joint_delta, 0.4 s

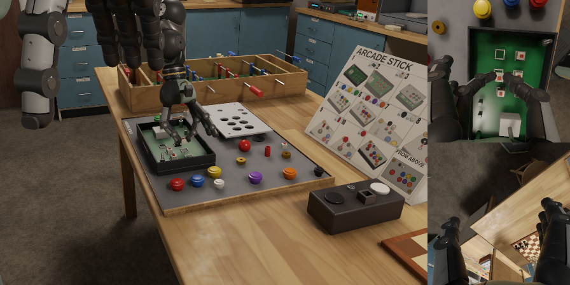R joints -39 139 48 111 -73 32 61, 493 -265 417, 0 0 -100, 0 100 0, 126, tips 0 -75 145, 23 74 147, 0 74 147, -23 74 147. L joints 52 84 -93 120 -36 -15 147, 371 345 73, 22 -24 -95, -82 -57 -4, 9, tips 0 16 145, 23 -78 145, 0 -11 146, -23 -78 145. Torso joints 852. Base. Camera 655 -545 507, -20 88 -44, 97 23 2

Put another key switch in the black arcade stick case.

R500500500500500500500500 L481482492470530508476491t500493497i500500500m500511495r500500500 B500500500
